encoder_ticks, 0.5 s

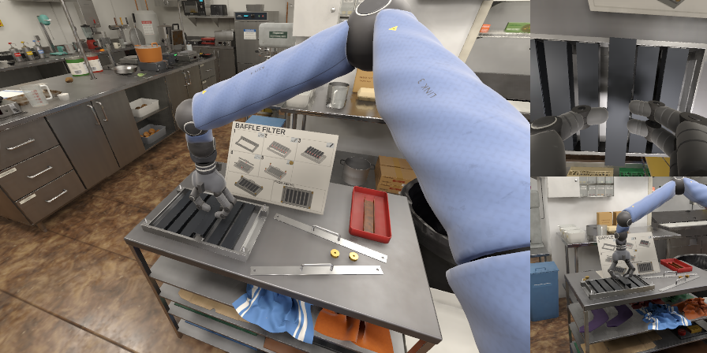R joints 112 9 -120 97 -62 19 -65, 749 70 63, -1 -1 -100, -47 -88 1, 28, tips 0 -27 159, 15 24 160, -15 24 160. Torso joints 652. Head -9 35. Camera 145 -16 634, 80 -12 -58, -15 -99 0
3324,2152,683,3153,1344,2263,1308,28,0,-27,159,15,24,160,-15,24,160,652,1948,2450

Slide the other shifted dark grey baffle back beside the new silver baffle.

3317,2147,684,3147,1349,2253,1309,14,0,-22,157,15,19,158,-15,19,158,652,1948,2450
